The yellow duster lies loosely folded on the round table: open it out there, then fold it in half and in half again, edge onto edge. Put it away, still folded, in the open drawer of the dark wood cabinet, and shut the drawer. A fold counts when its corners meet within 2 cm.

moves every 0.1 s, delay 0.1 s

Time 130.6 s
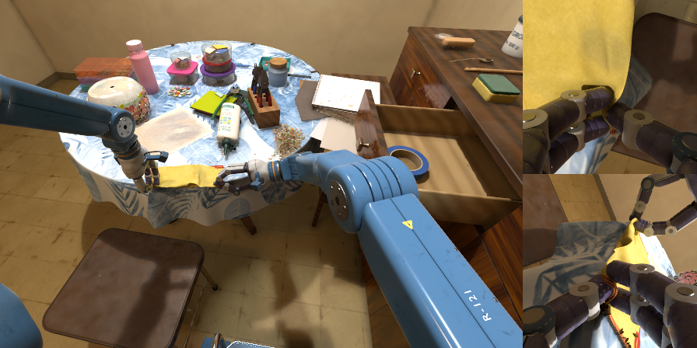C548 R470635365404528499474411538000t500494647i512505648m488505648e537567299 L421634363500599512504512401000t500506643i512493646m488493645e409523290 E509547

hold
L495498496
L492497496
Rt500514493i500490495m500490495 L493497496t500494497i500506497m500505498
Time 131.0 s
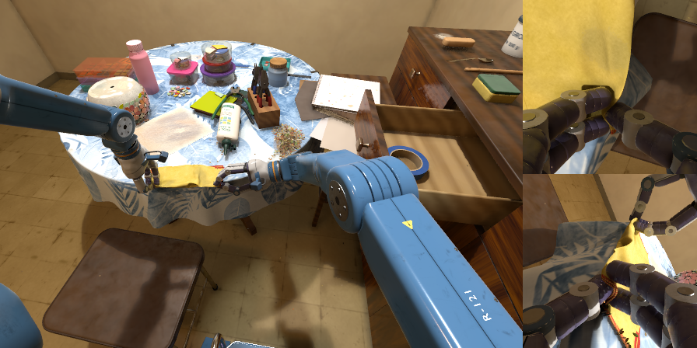C548 R470635365404527499474411538000t500494647i512505648m488505648e537567299 L420634362500599512504512401000t500506643i512493646m488493645e408523290 E509547

Rt500503497i500499498m500498498 Lt500501500i500501499m500501500
Rt500495499i500504499m500504499 Lt500505502i500497500m500497501
Rt500494499i500505499m500505499 L498499497t500506503i500497501m500497502
Rt500494499i500505499m500505499 Lt500506502i500496501m500496501
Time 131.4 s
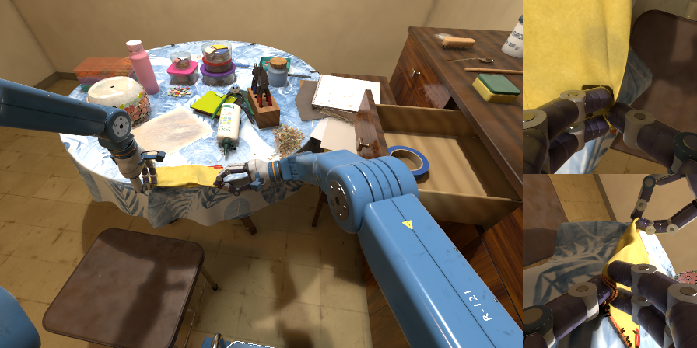C548 R470635365404527499474411538000t500492646i512507647m488507647e537567299 L420634362500599512504512401000t500508644i512492646m488492645e407523290 E509547

Rt500497500i500503500m500503500 Lt500503501i500498501m500498501
Lt500501500
Rt500498500i500503500m500503500 Lt500502500i500498500m500498500
Rt500498500i500502500m500502500 Li500498500
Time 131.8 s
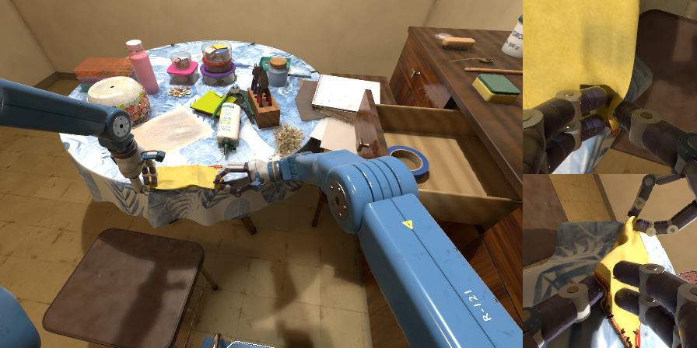C548 R470635365404528499474411538006t500488645i512511646m488511646e537567299 L420634363500599512504512401006t500512646i512489647m488489647e407523290 E509547

R499498495 Li500498500
hold
Rt500497500i500503500m500503500 Lt500503500i500497500m500497500
hold
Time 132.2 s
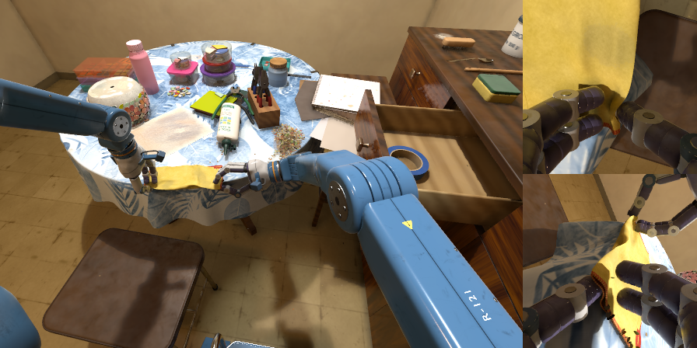C548 R470635365404528499474411538010t500486645i512513646m488513646e537568299 L420634363500599512504512401009t500514646i512488647m488488647e407523290 E509547

Lt500502500
R500498495
Rt500497500i500503500m500503500 Lt500502500i500497500m500497500
hold
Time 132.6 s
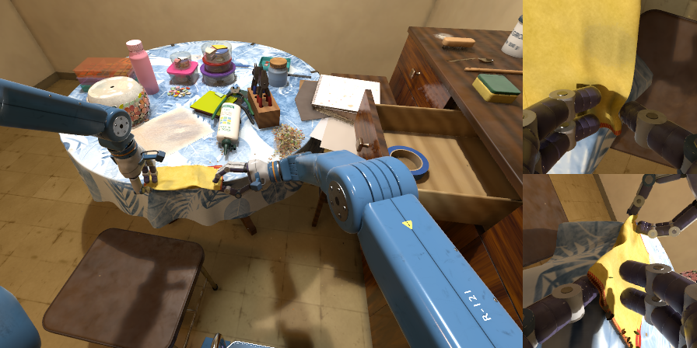C548 R470635365404528499474411538015t500483645i512515646m488515646e537568299 L420634363500599512504512401014t500516646i512485647m488485647e407523290 E509547

Rt500498500 Lt500502500
hold
Rt500497500i500503500m500503500 Lt500503500i500497500m500497500
hold
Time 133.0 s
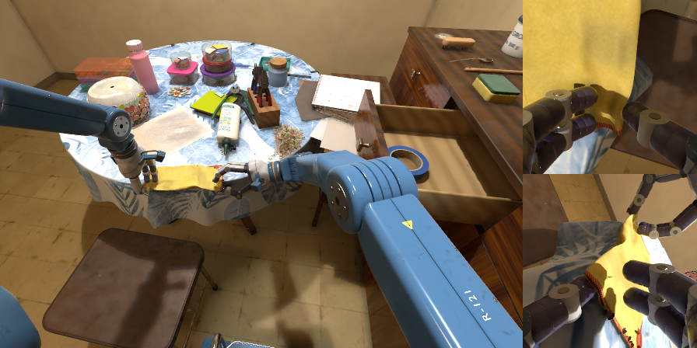C548 R470635365404528499474411538020t500481645i512518646m488518646e537568299 L420634363500599512504512401019t500518646i512483647m488483647e407523290 E509547

Rt500498500
hold
Rt500497500i500503500m500503500
R499498496
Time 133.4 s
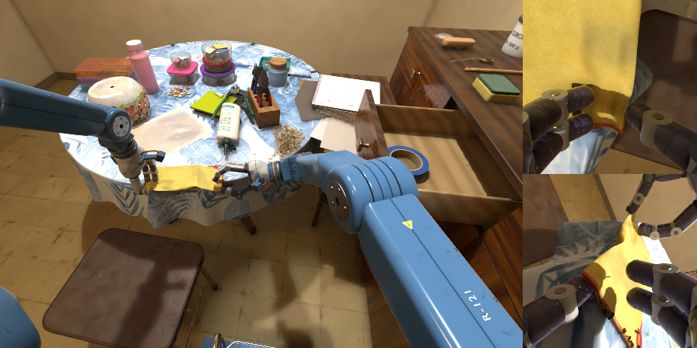C548 R470635365404528499474411538025t500478645i512520646m488520646e537568299 L420634363500599512504512401024t500521646i512480647m488480647e407523290 E509547

hold
Rt500499500
L498497496
L499488498
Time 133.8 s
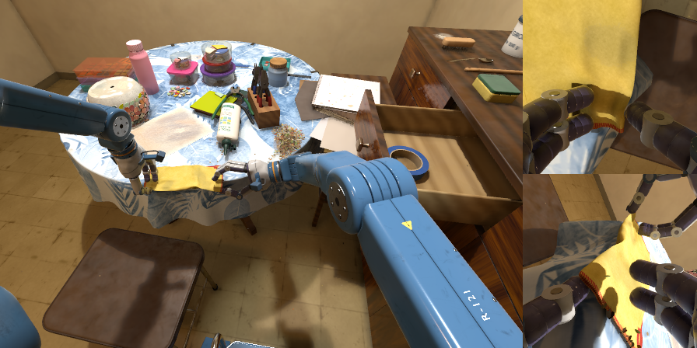C548 R470636365404528499474411538030t500476645i512523646m488523646e537568299 L420634363500599512504512401024t500521646i512480647m488480647e407523290 E509547

R501497494t500498500i500502500m500502500 L500478501
R509497494 L506472507498498500500
R518498494t500497500i500504500m500504500 L512470513495497500500
R524499494 L519470519492496500500
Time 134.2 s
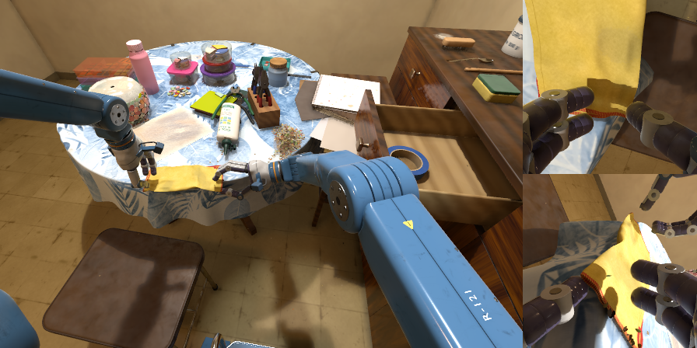C548 R473636365404528499474411538033t500474645i512524646m488524646e539567300 L422625366500599510505510401024t500521646i512480647m488480647e414519290 E509547

R525499494t500496500i500504500m500504500 L521473521491496500500
R524499495503501502500 L515483513494498499500
R524498496506502503500t500495500i500504500m500504500
R524498497508502504500t500497500
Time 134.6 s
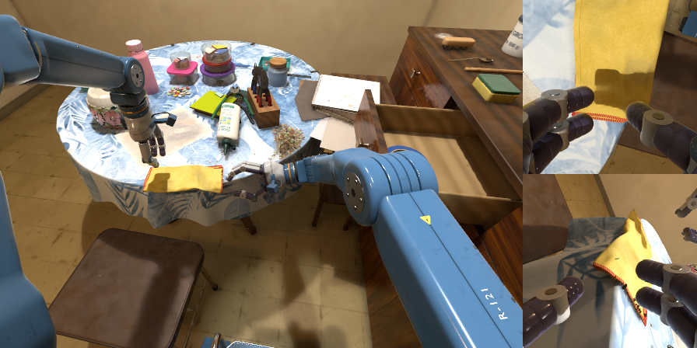C548 R483636364403526501476410536040t500471645i512528646m488528646e545564300 L428616372500600500509500400024t500521646i512480647m488480647e424520295 E509547

R522498498508502505500
R515499498506501503500
hold
R499498497500500500500
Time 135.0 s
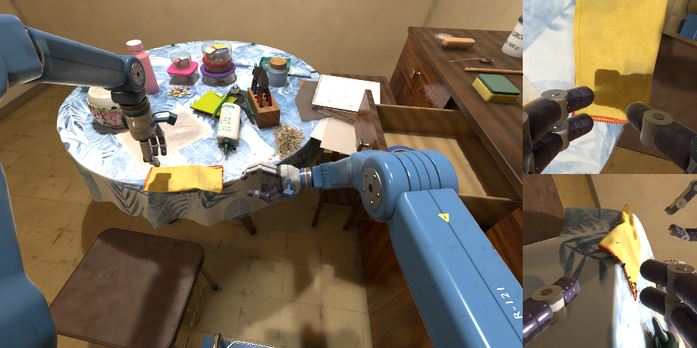C548 R491636364402521506481406527045t500468645i512531646m488531646e549565301 L428616372500600500509500400024t500521646i512480647m488480647e424520295 E509547

R498498496
hold
hold
hold
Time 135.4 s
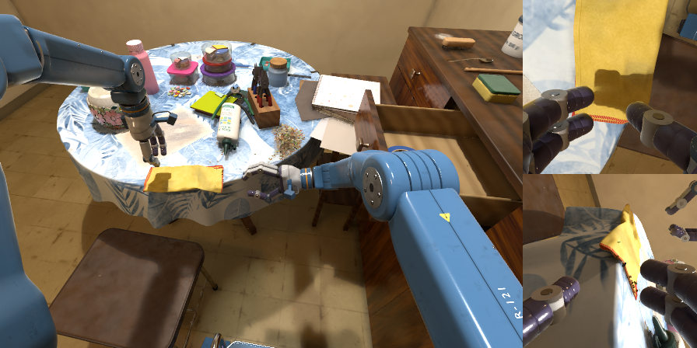C548 R491636364402521506481406528045t500468645i512531646m488531646e549565301 L428616372500600500509500400024t500521646i512480647m488480647e424520295 E509547

hold
hold
hold
hold
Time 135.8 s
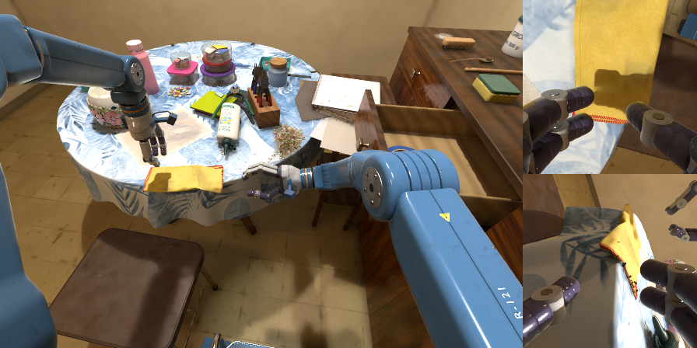C548 R491636364402521506481406528045t500468645i512531646m488531646e549564301 L428616372500600500509500400024t500521646i512480647m488480647e424520295 E509547

hold
hold
hold
hold
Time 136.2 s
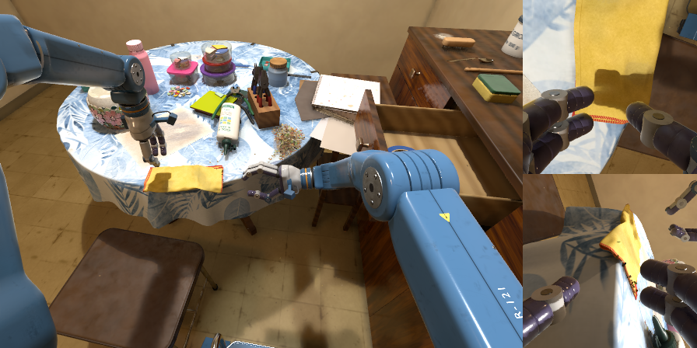C548 R491636364402521506481406528045t500468645i512531646m488531646e549564301 L428616372500600500509500400024t500521646i512480647m488480647e424520295 E509547

hold
hold
hold
hold
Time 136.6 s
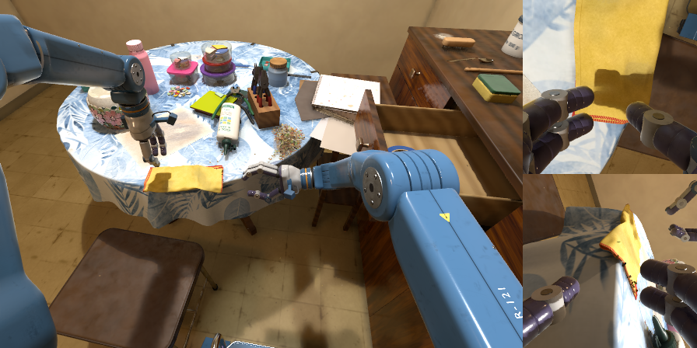C548 R491636364402521506481406528045t500468645i512531646m488531646e549564301 L428616372500600500509500400024t500521646i512480647m488480647e424520295 E509547

hold
hold
hold
hold
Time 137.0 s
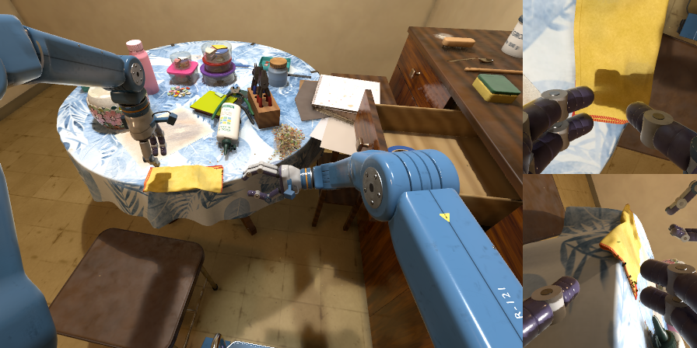C548 R491636364402521506481406528045t500468645i512531646m488531646e549564301 L428616372500600500509500400024t500521646i512480647m488480647e424520295 E509547

hold
hold
hold
hold
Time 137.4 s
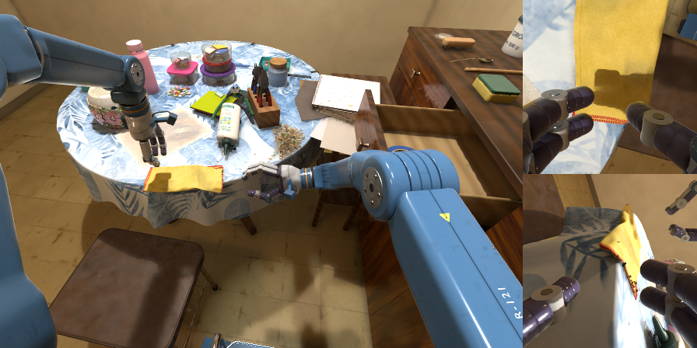C548 R491636364402521506481406528045t500468645i512531646m488531646e549564301 L428616372500600500509500400024t500521646i512480647m488480647e424520295 E509547

hold
hold
hold
hold
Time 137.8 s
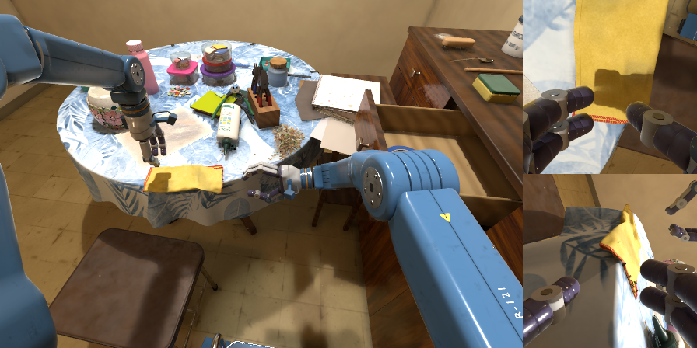C548 R491636364402521506481406528045t500468645i512531646m488531646e549564301 L428616372500600500509500400024t500521646i512480647m488480647e424520295 E509547

hold
hold
hold
hold
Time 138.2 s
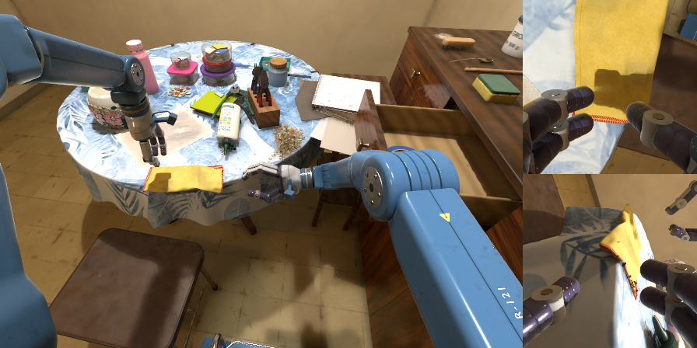C548 R491636364402521506481406528045t500468645i512531646m488531646e549564301 L428616372500600500509500400024t500521646i512480647m488480647e424520295 E509547

hold
hold
L502501498500492500500
L504504498500484500500
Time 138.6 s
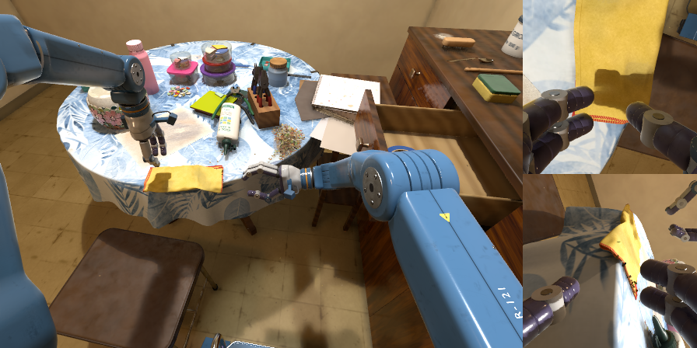C548 R491636364402521506481406528045t500468645i512531646m488531646e549564301 L428616372500600500510500401024t500521646i512480647m488480647e424520296 E509547

L505506497501481501500
L505506497501481501500
L505506497500480500500
L505506498500480500500
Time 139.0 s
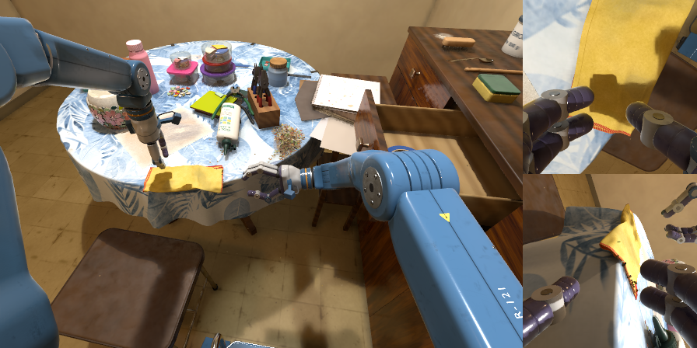C548 R491636364402521506481406528045t500468645i512531646m488531646e549564301 L431619372499600501536501407024t500521646i512480647m488480647e426521297 E509547

L505506498500480500500
L506505498501481500500
L506505497501481500500
L505505497501481500500t500501500i500499500m500499500
